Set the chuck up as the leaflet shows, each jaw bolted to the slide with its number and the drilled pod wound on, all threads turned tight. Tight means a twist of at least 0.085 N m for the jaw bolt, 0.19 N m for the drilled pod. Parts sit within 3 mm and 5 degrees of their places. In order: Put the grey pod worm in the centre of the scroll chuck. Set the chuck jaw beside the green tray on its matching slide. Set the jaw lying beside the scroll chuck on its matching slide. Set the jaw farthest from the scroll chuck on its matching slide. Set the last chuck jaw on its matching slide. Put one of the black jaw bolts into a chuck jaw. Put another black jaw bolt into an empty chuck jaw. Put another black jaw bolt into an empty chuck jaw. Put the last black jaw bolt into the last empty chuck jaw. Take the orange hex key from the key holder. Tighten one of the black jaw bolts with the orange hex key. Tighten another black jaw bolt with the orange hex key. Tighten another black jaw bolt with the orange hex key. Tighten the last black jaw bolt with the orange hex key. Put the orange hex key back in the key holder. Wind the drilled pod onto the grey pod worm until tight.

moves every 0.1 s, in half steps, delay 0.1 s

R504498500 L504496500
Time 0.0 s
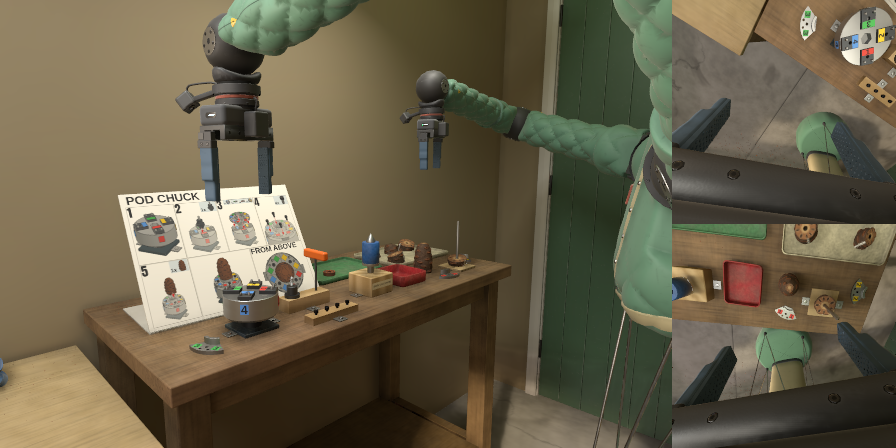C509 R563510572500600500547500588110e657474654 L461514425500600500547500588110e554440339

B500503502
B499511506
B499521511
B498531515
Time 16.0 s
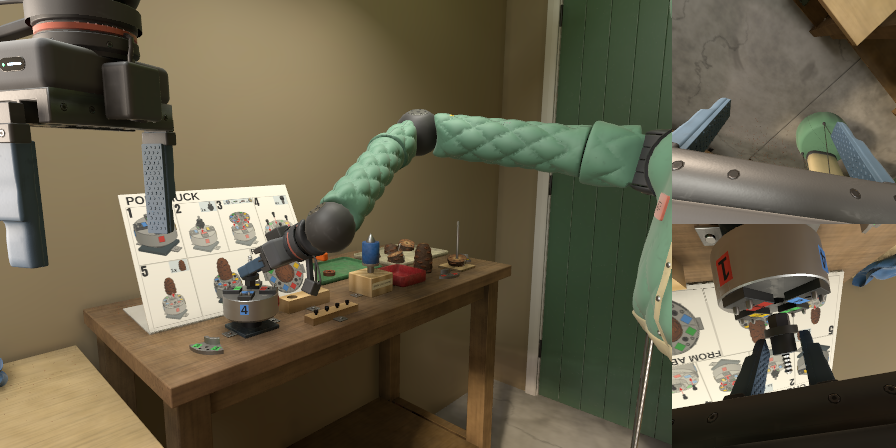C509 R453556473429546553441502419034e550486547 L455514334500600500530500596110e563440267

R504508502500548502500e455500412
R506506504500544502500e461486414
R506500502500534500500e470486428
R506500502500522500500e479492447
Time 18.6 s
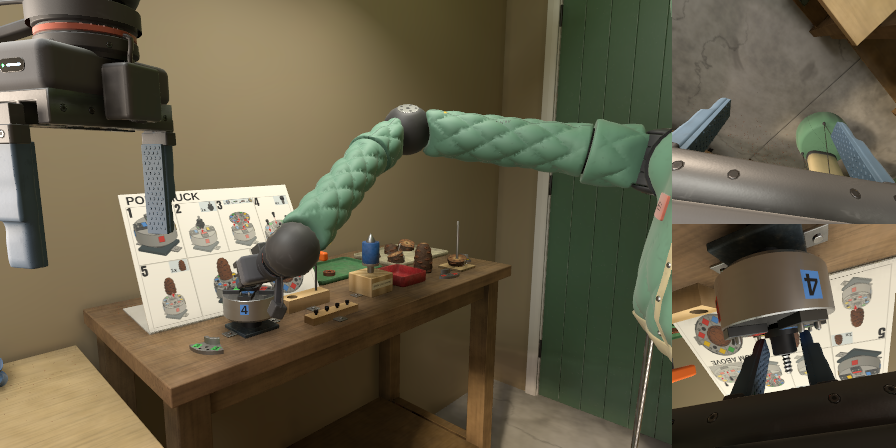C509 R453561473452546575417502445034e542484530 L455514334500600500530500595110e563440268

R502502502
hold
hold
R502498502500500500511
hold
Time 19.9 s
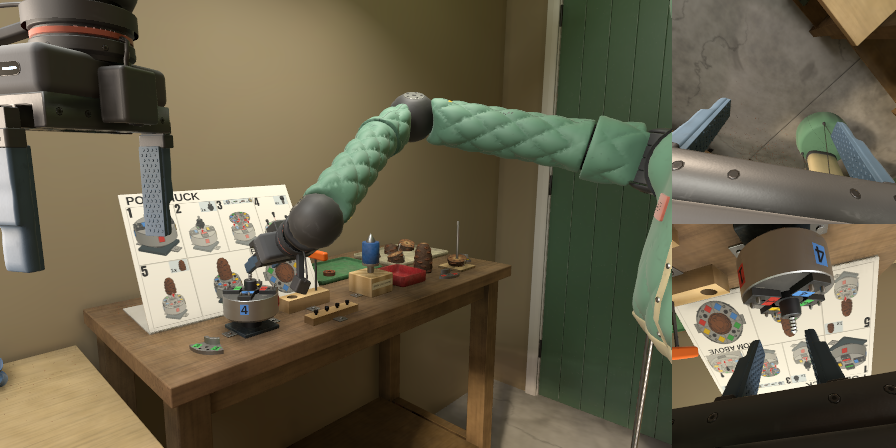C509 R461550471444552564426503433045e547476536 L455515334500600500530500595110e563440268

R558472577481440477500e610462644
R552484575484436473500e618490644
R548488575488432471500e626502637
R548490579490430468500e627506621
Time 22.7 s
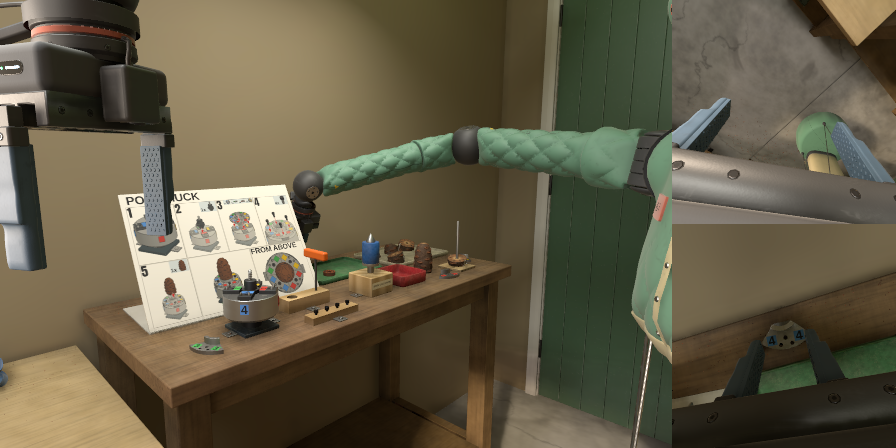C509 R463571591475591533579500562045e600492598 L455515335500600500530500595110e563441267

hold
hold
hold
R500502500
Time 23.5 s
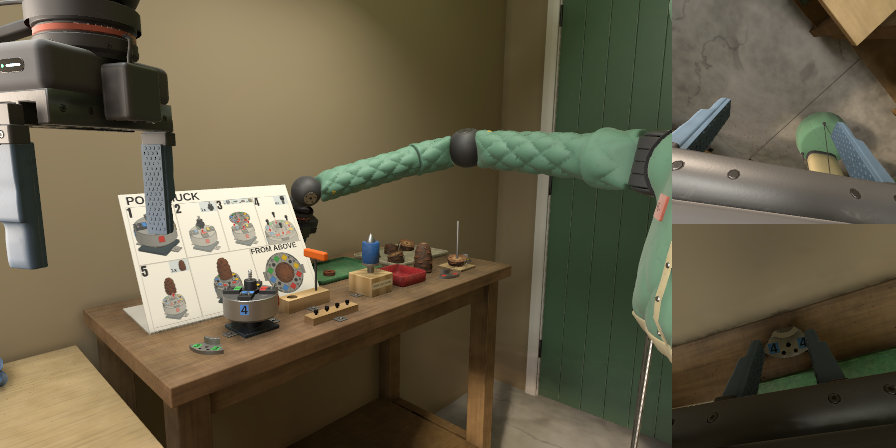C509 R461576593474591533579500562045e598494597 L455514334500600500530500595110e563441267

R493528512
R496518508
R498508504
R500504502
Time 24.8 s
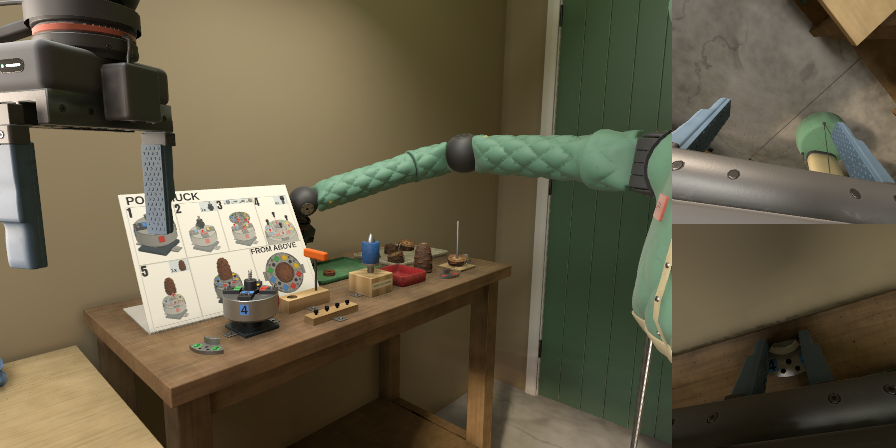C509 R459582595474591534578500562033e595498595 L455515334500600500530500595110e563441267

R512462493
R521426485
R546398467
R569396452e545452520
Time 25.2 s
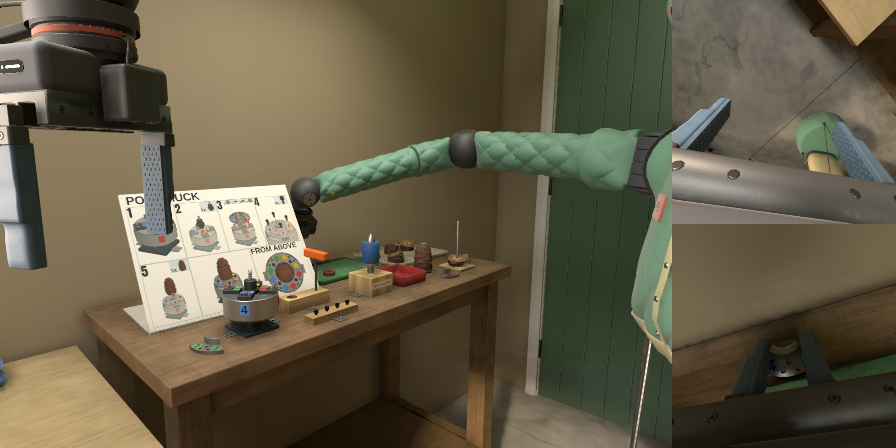C509 R461573593474590534578500562032e598495597 L455515335500600500530500595110e563441267

R585402437e551454521
R586420423498500500500e541466516
R581434405e527474509
R568442392e508476500
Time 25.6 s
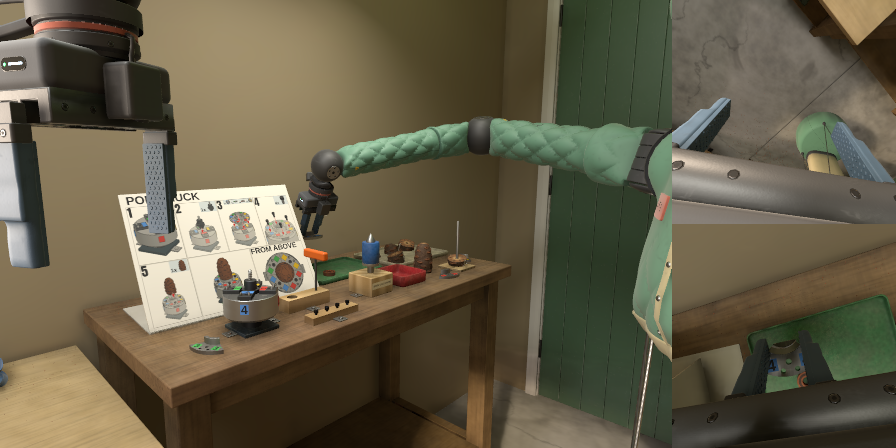C509 R478554579473590534578500562032e610485602 L455514334500600500530500596110e563441267

R551450379500508498500e479472485
R535458370500514498500e450472471
R514464361500522498500e421470454
R498470358498528500500e401474439
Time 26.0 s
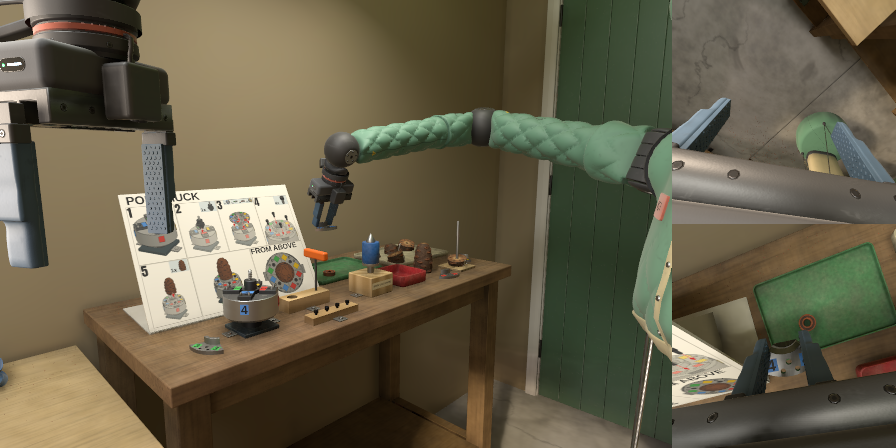C509 R487545554475590535582500557032e610479601 L455514334500600500530500596110e562441267

R484478361498530500500e386480426
R475482365500532500500e381482416
R465486366500534500500e377486405
R457490368500534500500e378494397
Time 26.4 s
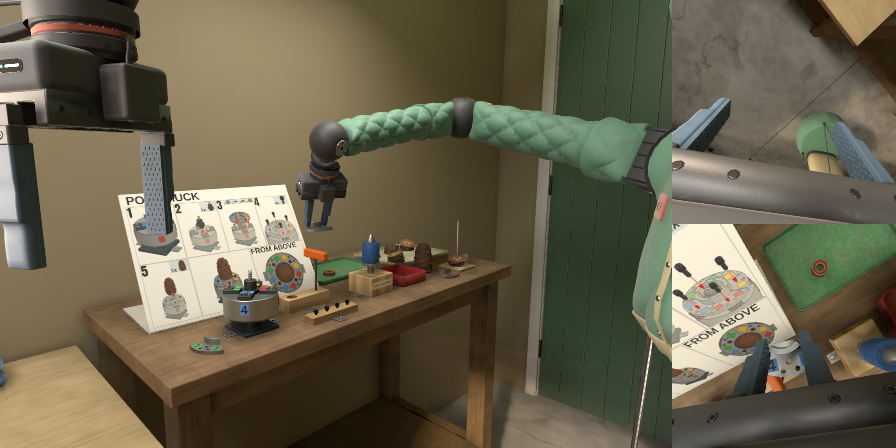C509 R482540523485590540594500535032e585472583 L455515334500600500530500595110e562440267

R451494369498534500500e380502386
R447498373498534500500e387504382
R443502375500532502500e391514376
R439506375500530502500e397524371
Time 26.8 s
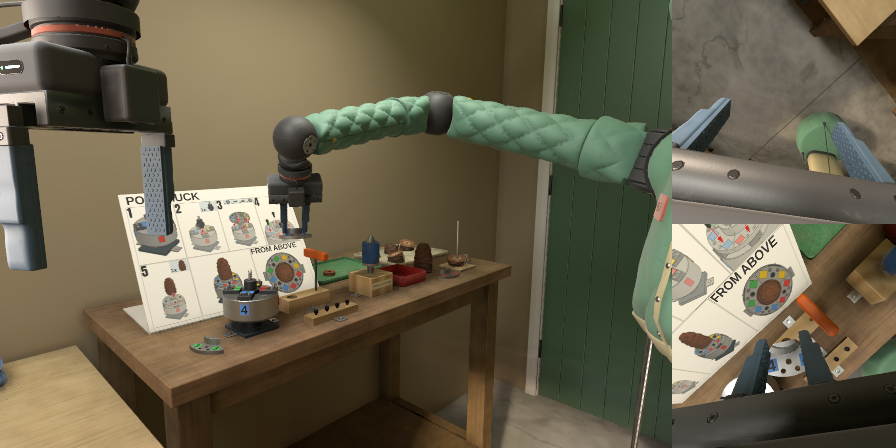C509 R470541496496591542599500511032e563471560 L455514334500600500530500595110e563440267

R439516379500524502500e405534369
R437526383500520500500e415536367
R447538405
R458550428500504502500
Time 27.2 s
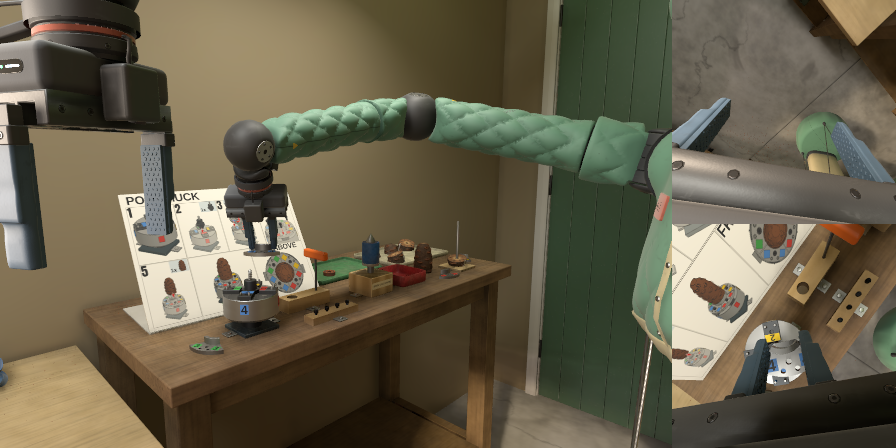C509 R459545474502590543600499497032e550475542 L455515334500600500530500595110e563440267

R476550465
R492538494
R500520506
hold
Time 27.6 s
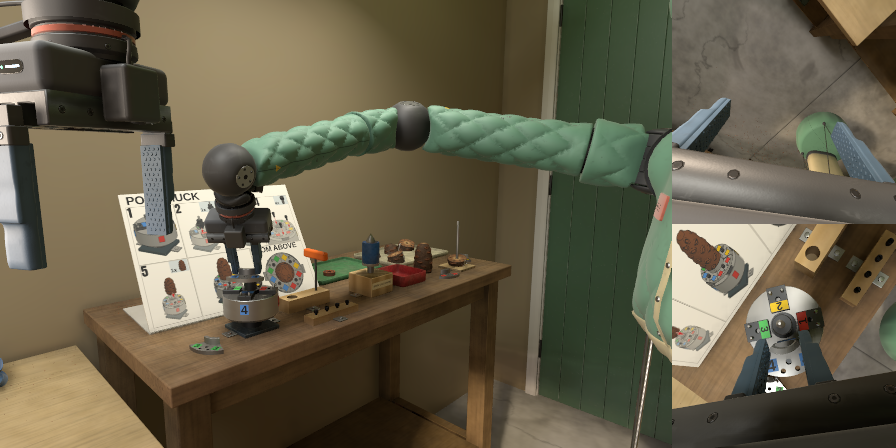C509 R454555467501590543600500496032e544481531 L455515335500600500530500595110e563440268

hold
hold
R502506504498502500500
R501516510
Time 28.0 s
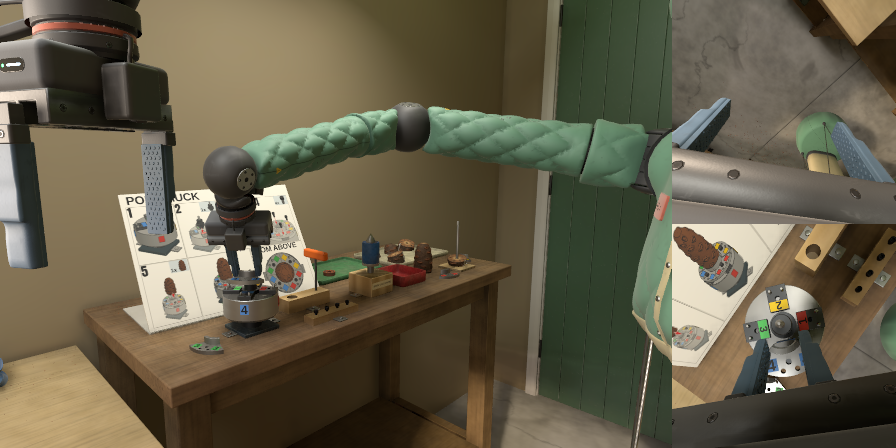C509 R454555467501590543600500496032e543482531 L455515334500600500530500595110e563440267

R501518510
R502512506500500500500
hold
hold
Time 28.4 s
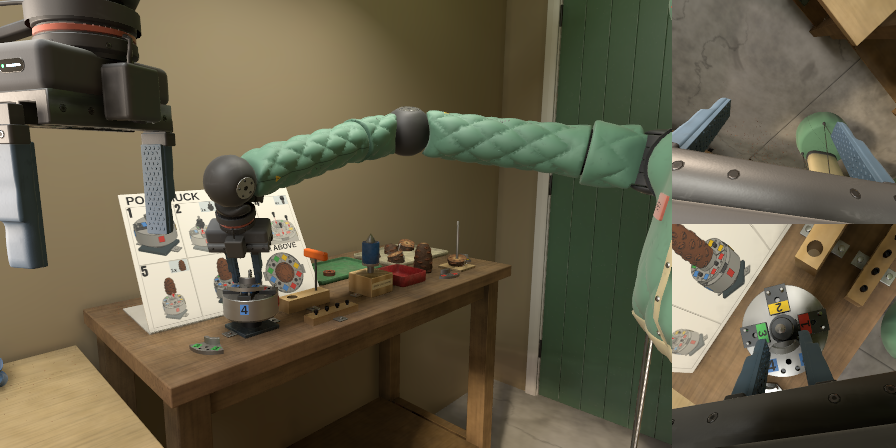C509 R453559469502591542600500495032e543484532 L455514335500600500530500595110e563440267

R502496500
hold
hold
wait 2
R504498502
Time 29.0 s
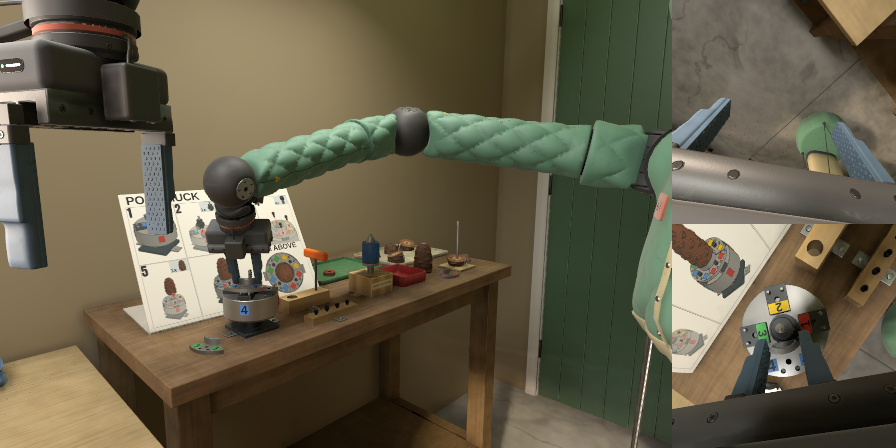C509 R453559469502591542600500495032e543484532 L455515334500600500530500595110e563440267

R504502502
R504504502
R502504500
R502504500
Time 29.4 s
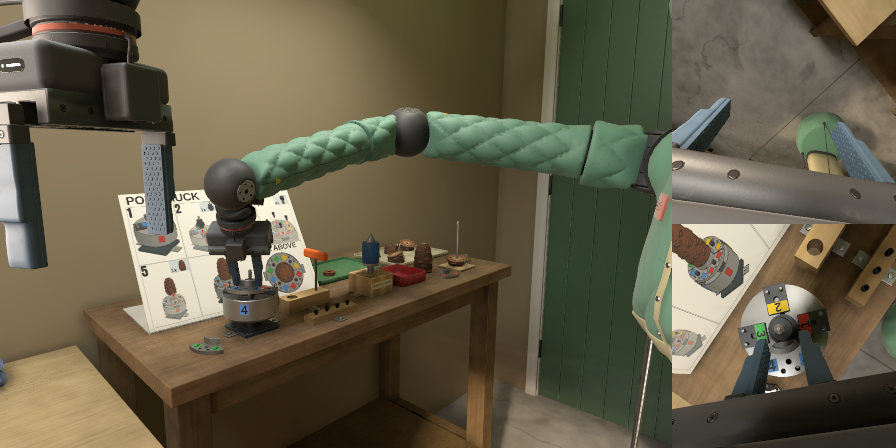C509 R453560469502591542600500495032e543485532 L455514334500600500530500595110e563440267

R504504500
hold
hold
R504498502500500500512
hold
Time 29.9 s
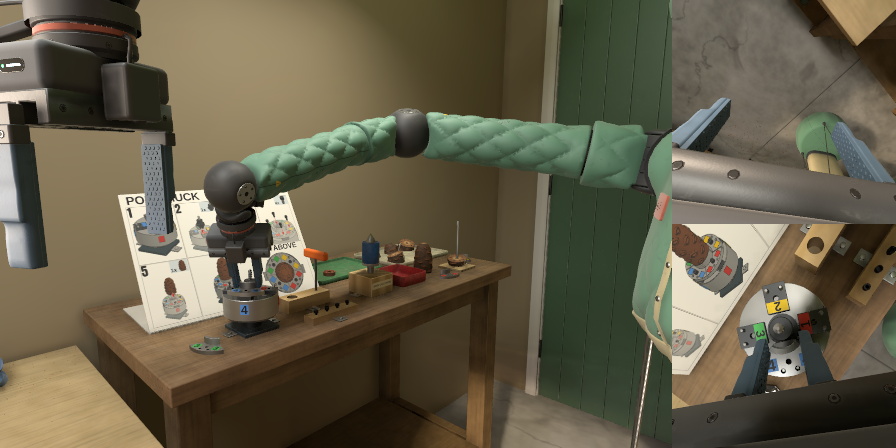C509 R453561469502591542600500495032e543485532 L455514334500600500530500595110e563440267

hold
R502498502
R502494500
R502482498
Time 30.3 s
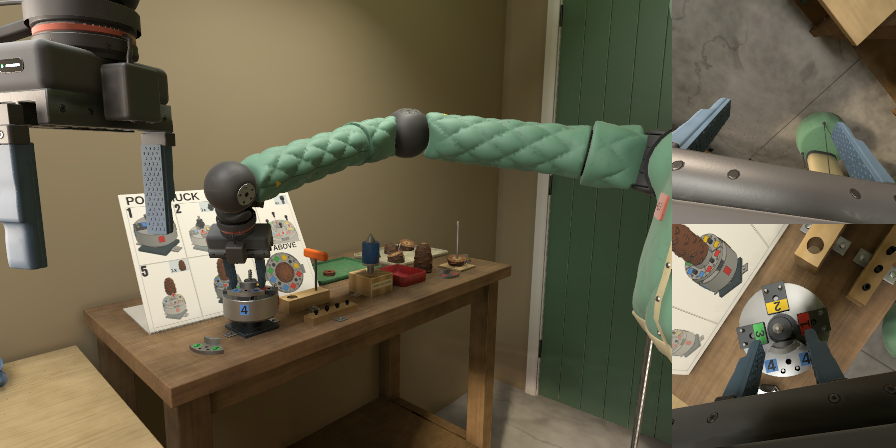C509 R453561468502591542600500495044e543485532 L455515334500600500530500595110e563440267

R502468492498500500500
R492470470490506501500
R479486447482512501500
R464516426464522504500
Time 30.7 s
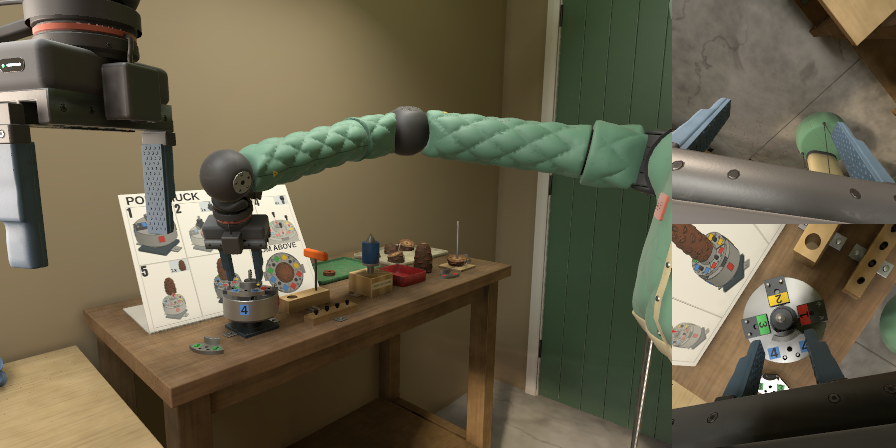C509 R451557462503593536600500491044e542485528 L455514334500600500530500595110e563440267

R454540420450532509500
R451558439451532511500
R456560458459528510500
R471548480474516507500
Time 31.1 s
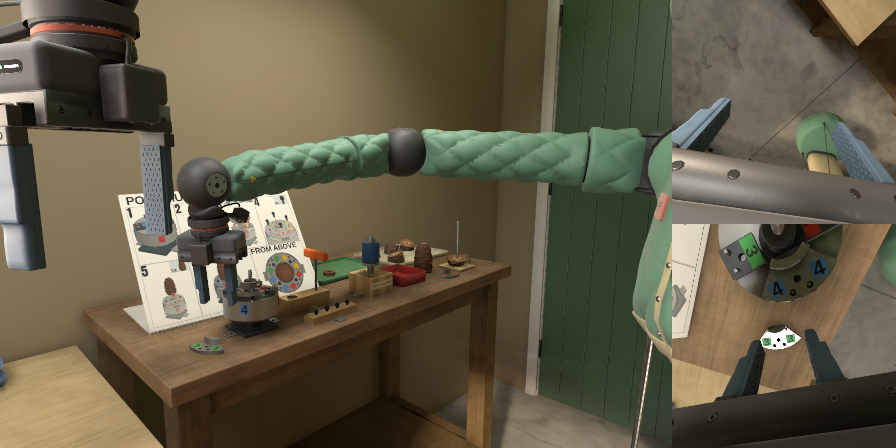C509 R442566450503600508596500473044e540497526 L455515334500600500530500595110e563440268

R485534491
R498516498
R502502500500500502500
hold
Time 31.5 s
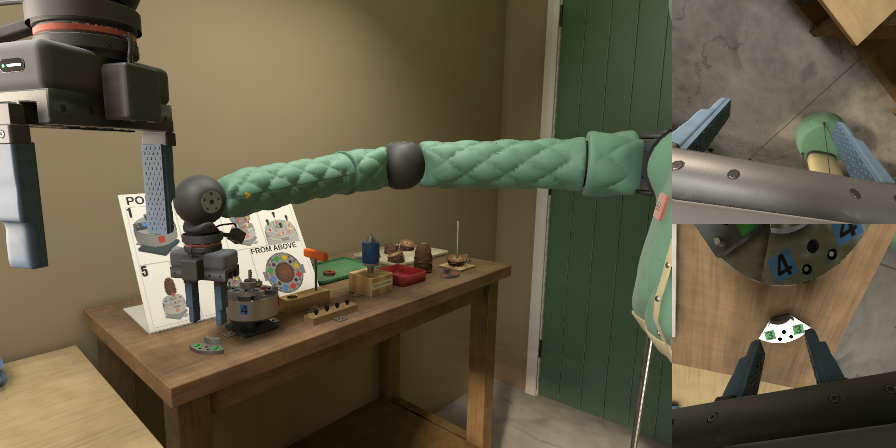C509 R439572447501600500595499468044e539504526 L455515334500600500530500595110e563440267

hold
hold
hold
hold
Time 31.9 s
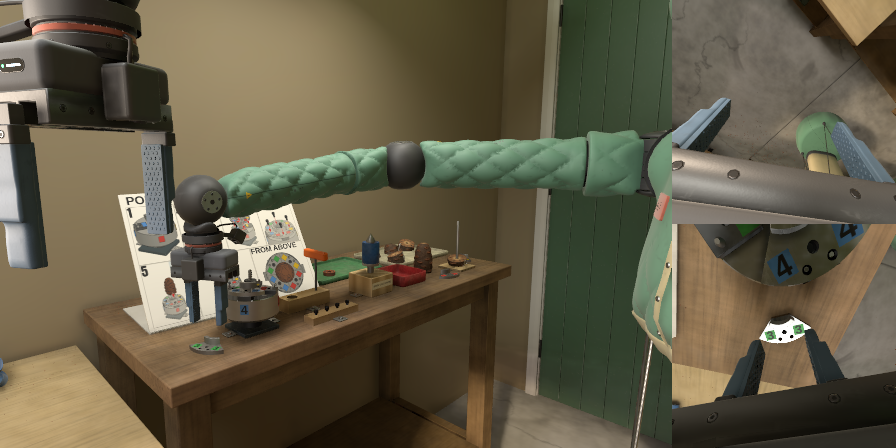C509 R439572448500600500595500468044e539504526 L455514335500600500530500595110e563440267

R502496502
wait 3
R504516504
R504532504
R502542504
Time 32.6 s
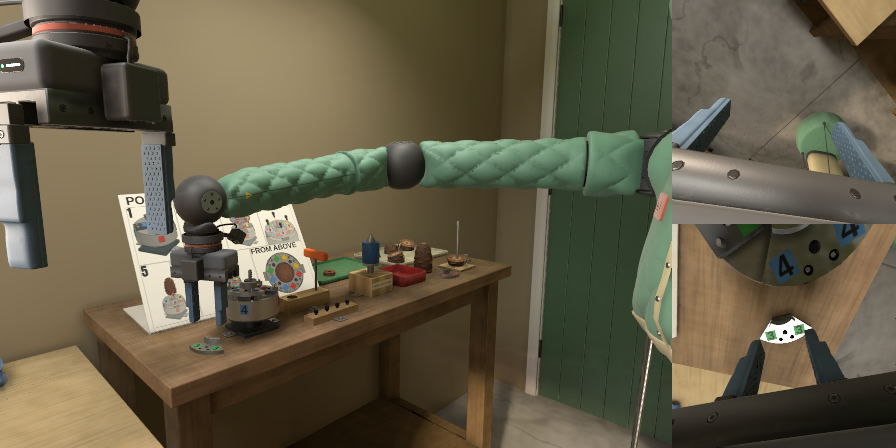C509 R439575448500600500595500468044e539506526 L455514334500600500530500595110e563440267

R502538502
R502528502
R504516500
R504506500
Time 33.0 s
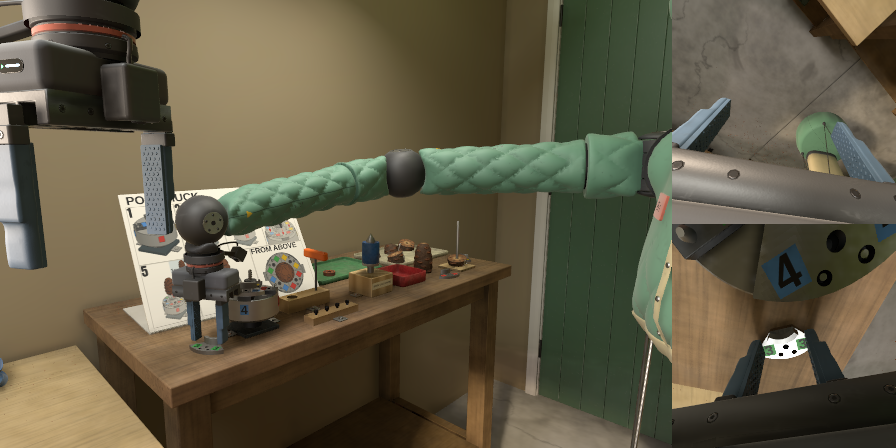C509 R439582448500600500595500468044e539509526 L455515334500600500530500595110e563440267

hold
hold
hold
R502496502500500502460
R502496502500500502460
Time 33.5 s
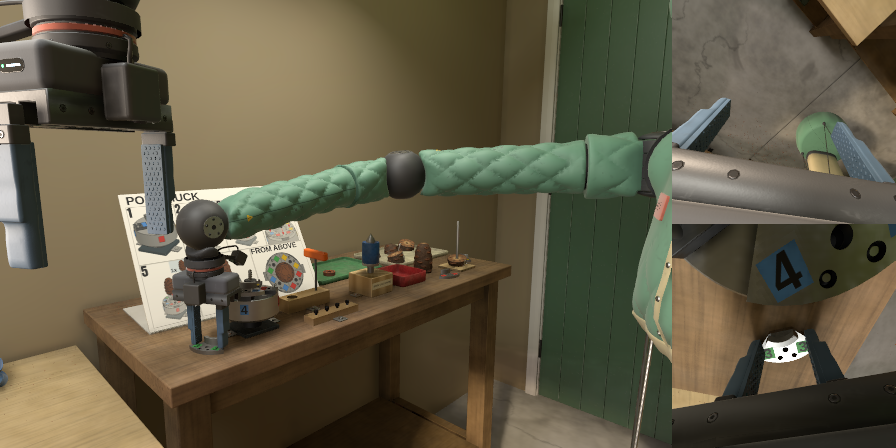C509 R439583448500600500595500468044e539510526 L455515334500600500530500595110e563440267

R502496502500500500460
R502498502500500500467
hold
hold
R504490502
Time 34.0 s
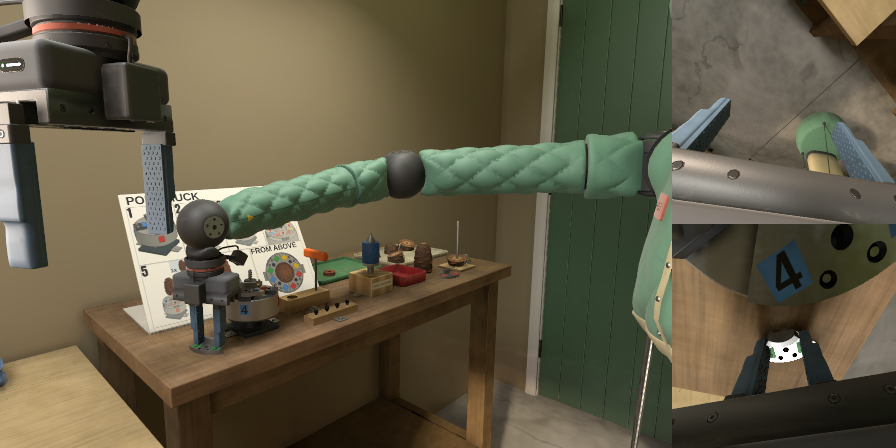C509 R439583448500600500595501468032e539510526 L455514334500600500530500595110e563440267

R504476502
R504450504498504500500
R504420508498510500500
R509398520500528500500
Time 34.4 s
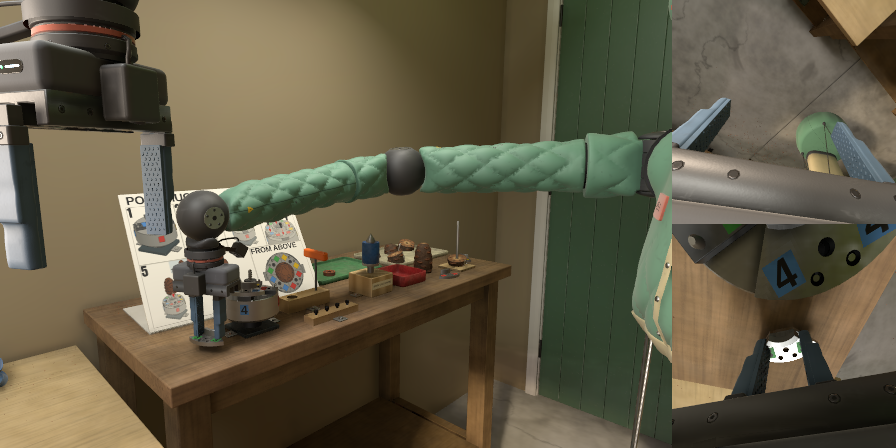C509 R439577449500600500594500467032e539508527 L455515334500600500530500595110e563440267

R516388535500552500500
R521396555500580500500e514448529
R524418571500602500500e520456539
R526446575500612500500
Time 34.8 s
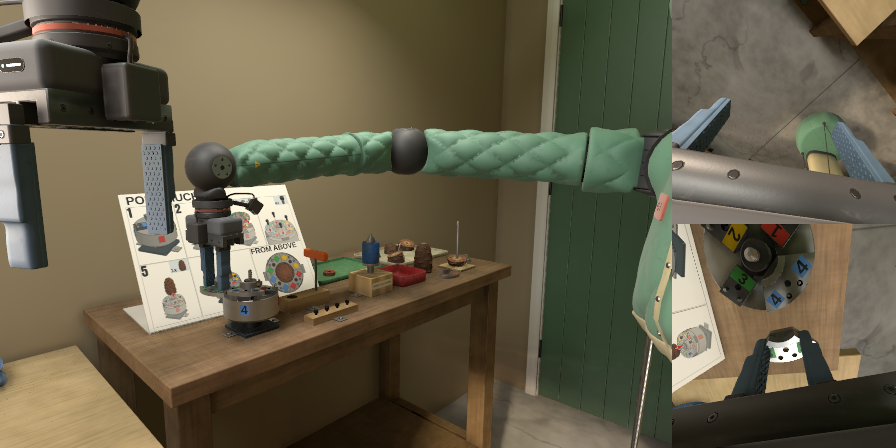C509 R442556457499600500571500430032e543496534 L455514334500600500530500595110e563440267

R526472573498610498500
R521492561498594498500
R517508545500568500500
R511514523502540500500
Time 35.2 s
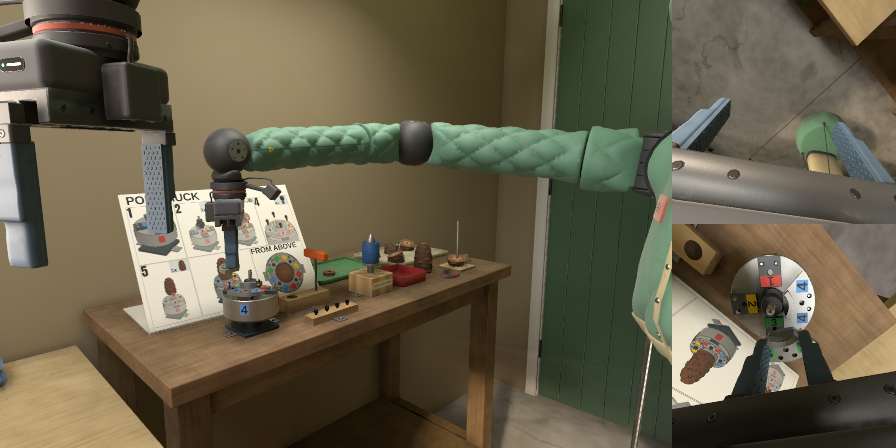C509 R447553471500600499503499400032e550491547 L455514335500600500530500596110e563441267

R507508510
hold
hold
hold
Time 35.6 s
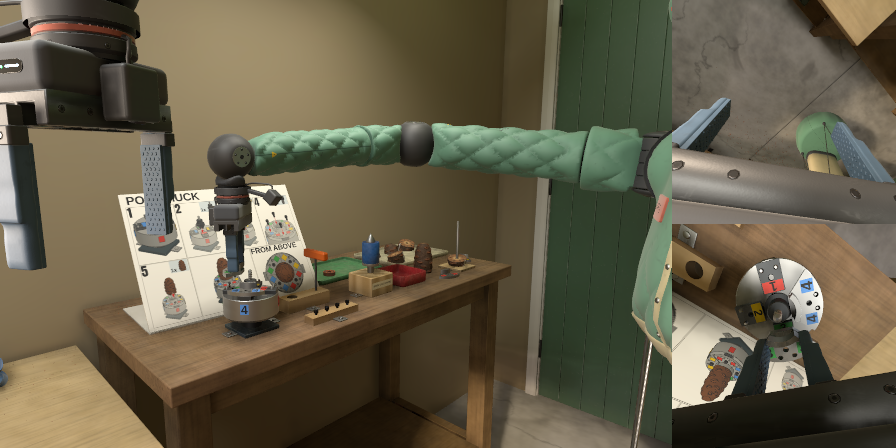C509 R447554472500600500496500400032e550492548 L455515334500600500530500595110e563441267

R500508502
R498520502
R500526502
R502522502
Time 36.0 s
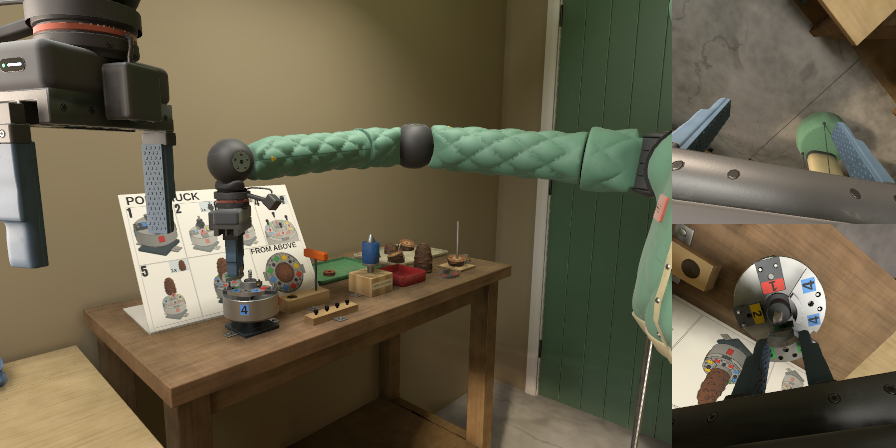C509 R447557473500600500496500400032e550493548 L455514335500600500530500595110e563441267

R504518502
R504512502
R504508502
R504506502
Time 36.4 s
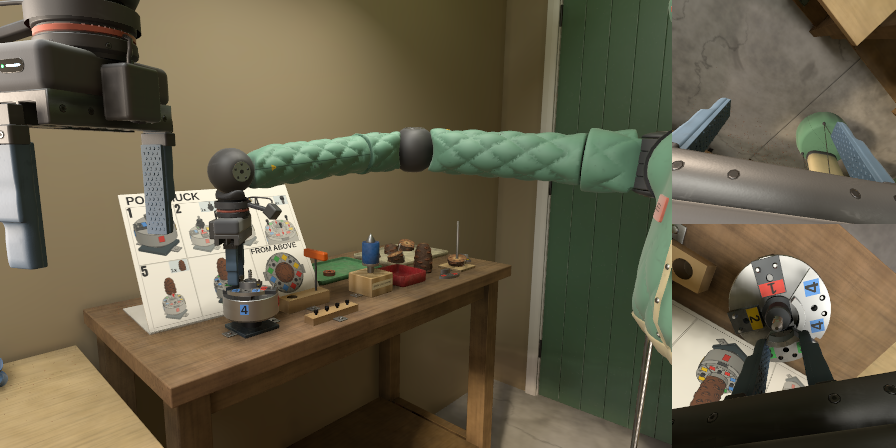C509 R447561473500600500496500400032e550495548 L455514334500600500530500595110e563441267

hold
hold
hold
hold
R502496502500500502512
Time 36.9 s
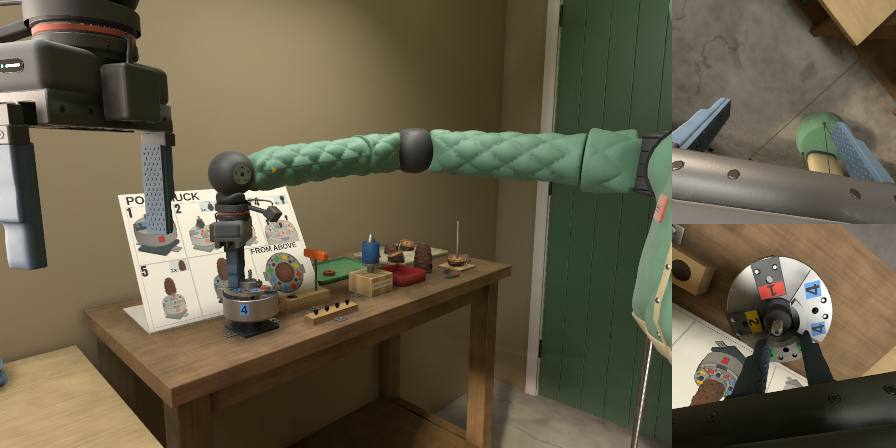C509 R447562473500600500496500400032e550496548 L455515334500600500530500595110e563441267

hold
hold
hold
R502494500
R502478500
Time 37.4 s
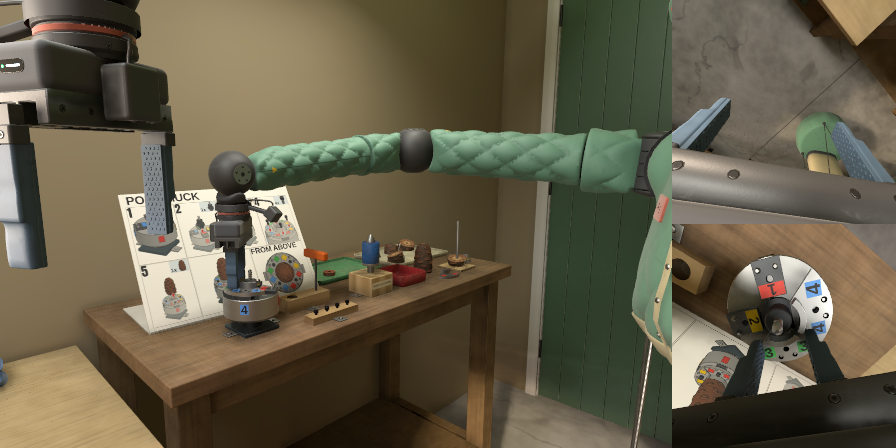C509 R447562473500600500496500400044e550496548 L455515334500600500530500595110e563441267

R504456502
R513428509
R525412521500498500500
R553418549500492500500
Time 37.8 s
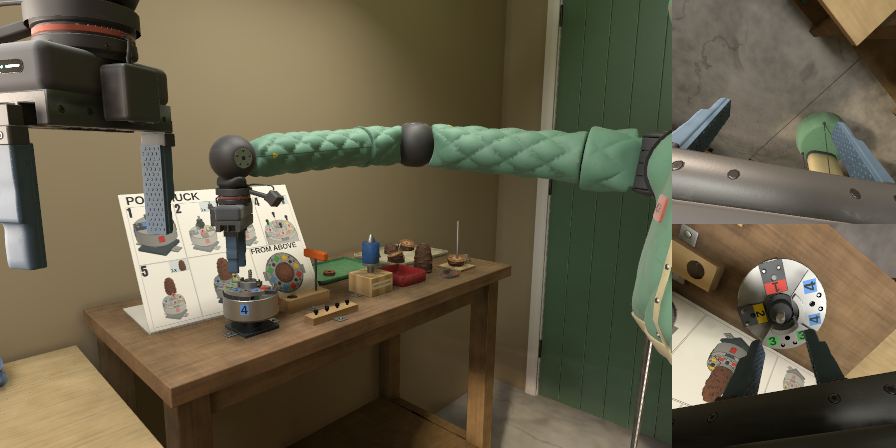C509 R448552474499600500497500400044e551492549 L455515334500600500530500595110e563441267

R580442574498486500500e552474573
R597462593498484500500e567484590
R599470595500484498500
R601478597500484498500
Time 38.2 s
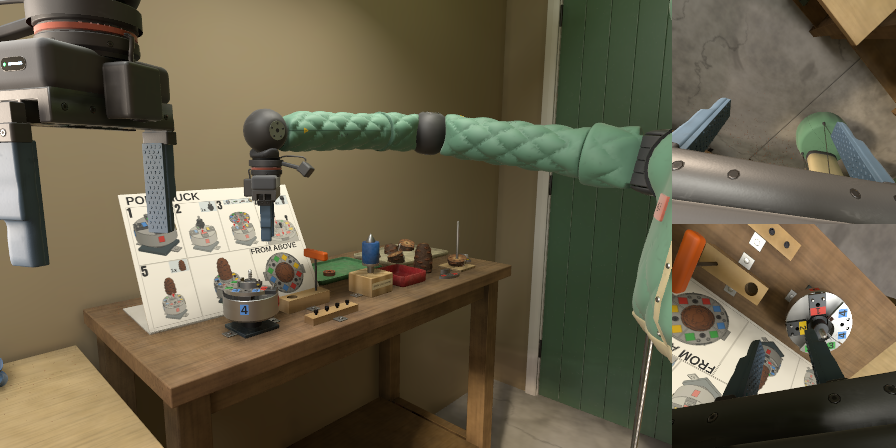C509 R466540491499600500507500400044e567484570 L455514335500600500530500595110e563440267

R601482593500484498500
R603484594500484500500
R605486596500484500500
R606490598500484498500e598506573
